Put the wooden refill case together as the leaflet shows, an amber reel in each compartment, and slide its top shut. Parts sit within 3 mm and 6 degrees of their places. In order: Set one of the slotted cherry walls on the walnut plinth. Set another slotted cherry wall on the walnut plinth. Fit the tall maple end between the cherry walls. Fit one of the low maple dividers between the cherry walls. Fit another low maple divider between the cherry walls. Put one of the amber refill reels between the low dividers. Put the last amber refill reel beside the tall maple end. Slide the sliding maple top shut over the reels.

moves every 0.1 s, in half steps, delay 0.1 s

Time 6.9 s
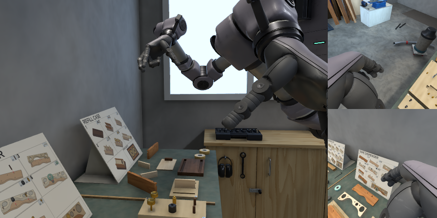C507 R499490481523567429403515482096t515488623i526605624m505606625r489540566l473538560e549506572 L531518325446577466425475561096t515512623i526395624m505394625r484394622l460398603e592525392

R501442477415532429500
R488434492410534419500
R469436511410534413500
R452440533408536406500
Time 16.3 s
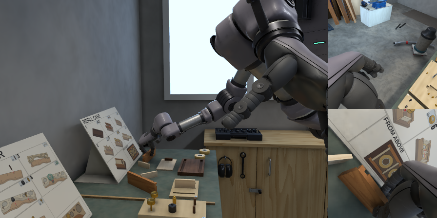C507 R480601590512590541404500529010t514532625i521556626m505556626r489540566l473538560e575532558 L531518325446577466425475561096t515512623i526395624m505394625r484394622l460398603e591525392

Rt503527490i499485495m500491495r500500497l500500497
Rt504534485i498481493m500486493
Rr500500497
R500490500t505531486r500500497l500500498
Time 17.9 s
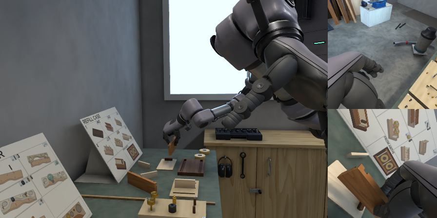C507 R513583570509590542403499523006t514535624i521555626m505556625r488542556l472539551e607527572 L531518325446577466425475561096t515512623i526395624m505394625r484394622l460398603e591525392

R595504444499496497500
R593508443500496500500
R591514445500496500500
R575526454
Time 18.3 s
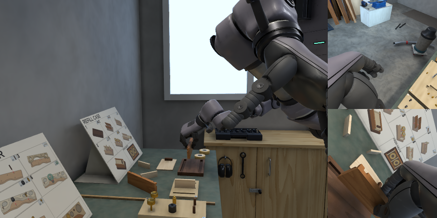C507 R533585558508590543402499519006t514535624i521555626m505556625r488542556l472539551e626529563 L531518325446577466425475561096t515512623i526395624m505394625r484394622l460398603e591525392

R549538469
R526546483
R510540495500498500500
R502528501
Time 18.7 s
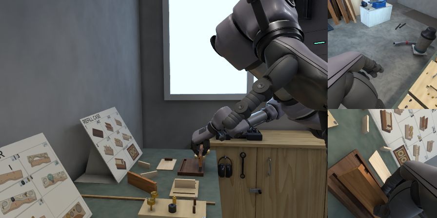C507 R542593553507590543402499519006t514535624i521555626m505556625r488542556l472539551e638529550 L531518324446577466425475561096t515512623i526395624m505394625r484394622l460398603e591525392

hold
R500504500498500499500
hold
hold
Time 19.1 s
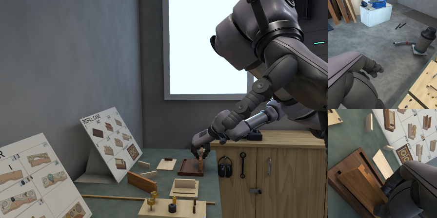C507 R542595553507590542402500518006t514535624i521555626m505556625r488542556l472539551e638529550 L531518325446577466425475561096t515512623i526395624m505394625r484394622l460398603e591525392

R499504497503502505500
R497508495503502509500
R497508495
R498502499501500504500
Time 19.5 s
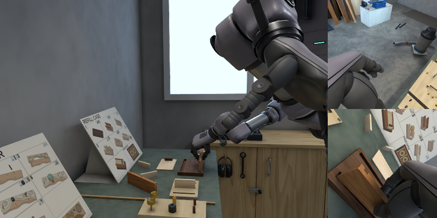C507 R542596552504590543402495519006t514535624i521555626m505556625r488542556l472539551e638530548 L531518324446577466425475561096t515512623i526395624m505394625r484394622l460398603e591525392

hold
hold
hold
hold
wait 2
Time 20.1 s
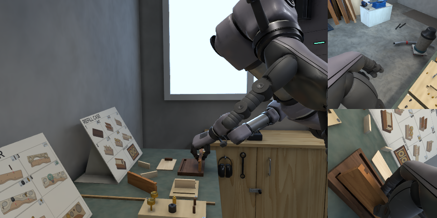C507 R541596552503590544402494519006t514535624i521555626m505556625r488542556l472539551e639530548 L531518325446577466425475561096t515512623i526395624m505394625r484394622l460398603e591525392

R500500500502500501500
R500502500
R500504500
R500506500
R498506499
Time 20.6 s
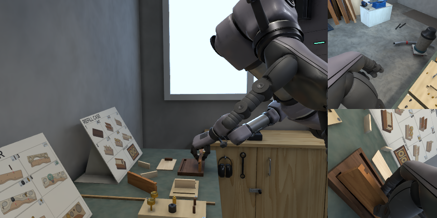C507 R541597552503590544402494519006t514535624i521555626m505556625r488542556l472539551e638530548 L531518325446577466425475561096t515512623i526395624m505394625r484394622l460398603e591525392

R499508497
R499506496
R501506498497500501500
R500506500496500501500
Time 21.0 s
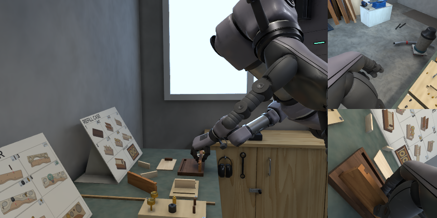C507 R541598552503590544402494519006t514535624i521555626m505556625r488542556l472539551e638530547 L531518325446577466425475561096t515512623i526395624m505394625r484394622l460398603e591525392

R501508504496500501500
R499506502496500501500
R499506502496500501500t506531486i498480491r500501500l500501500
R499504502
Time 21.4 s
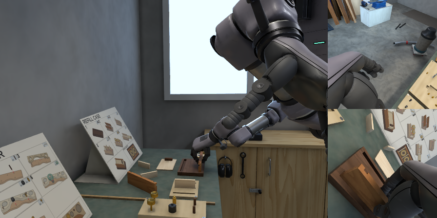C507 R541599552503591541402494519006t514535624i521555626m505556625r488542556l472539551e638530549 L531518325446577466425475561096t515512623i526395624m505394625r484394622l460398603e591525392

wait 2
Rt503517494i499490496m500493496
Rt500501500i500499500m500499500
Rt500499500i500501500m500501500
hold
